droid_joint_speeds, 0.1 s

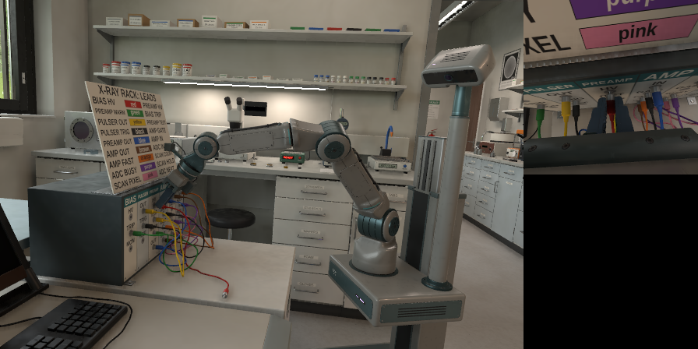R joints -30 40 -45 71 20 43 13, 772 2 182, 56 -22 -80, -38 -93 -1, 12. Torso joints 301. Base. Camera 713 1079 439, -21 -97 -15, -98 21 6

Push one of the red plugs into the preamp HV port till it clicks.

[0.07, 0.06, 0.03, -0.11, 0.02, 0.04, 0.00, 1.00, 0.000, 0.000, 0.000, 0.00]
